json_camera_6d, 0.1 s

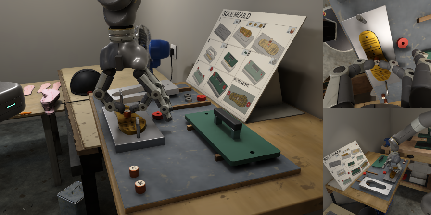R -84 8 744, 3 93 37, 100 -1 -6, 10, tips 0 -19 158, 30 101 173, 0 14 160, -30 101 173. Base. Camera 332, -3 -93 -36
{"arm": {"position": [-0.084, 0.008, 0.744], "rotation": [0.047, -0.368, 0.929, 0.998, -0.013, -0.056], "gripper": 0.010, "thumb": [0.000, -0.019, 0.158], "index": [0.030, 0.101, 0.173], "middle": [0.000, 0.014, 0.160], "ring": [-0.030, 0.101, 0.173]}, "base": [0.000, 0.000, 0.000]}

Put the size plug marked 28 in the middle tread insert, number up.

{"arm": {"position": [-0.084, 0.012, 0.745], "rotation": [0.047, -0.368, 0.929, 0.998, -0.014, -0.056], "gripper": 0.000, "thumb": [0.000, -0.003, 0.148], "index": [0.030, 0.103, 0.172], "middle": [0.000, -0.010, 0.146], "ring": [-0.030, 0.103, 0.172]}, "base": [0.000, 0.000, 0.000]}
